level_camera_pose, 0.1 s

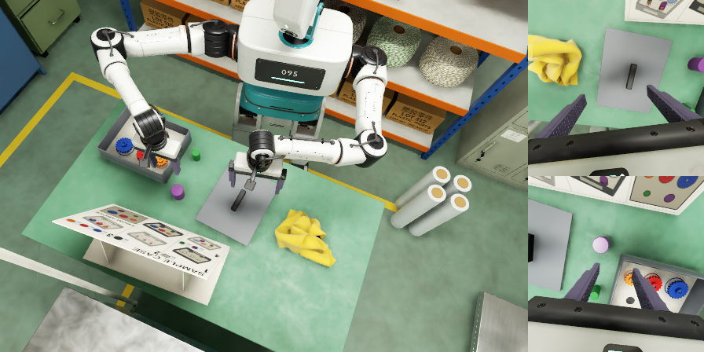R -232 1057 505, 0 100 1, -95 0 30, 68. L 56 1024 434, 0 100 0, -99 0 14, 128. Base. Camera 1171, 7 91 42, 100 -8 0
R442764376500600501405500530068 L514756359500600500401500514128 B500500500

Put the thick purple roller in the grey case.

R447764367500600500402500519070 L514756358
